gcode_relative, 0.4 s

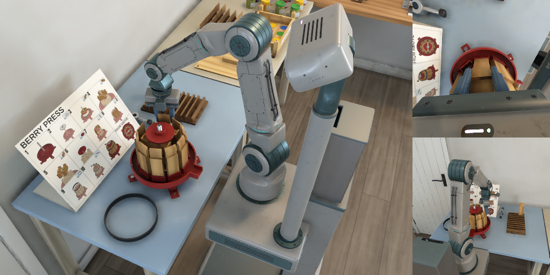R 441 -55 175, -1 -1 -100, -95 -30 1, 39. Base. Camera -96 795 1146, 28 -62 -73, -91 -40 0

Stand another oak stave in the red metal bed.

G91 G1 X-0.9 Y-0.6 Z-10.2 A0.0 B0.0 C0.0 S29.1
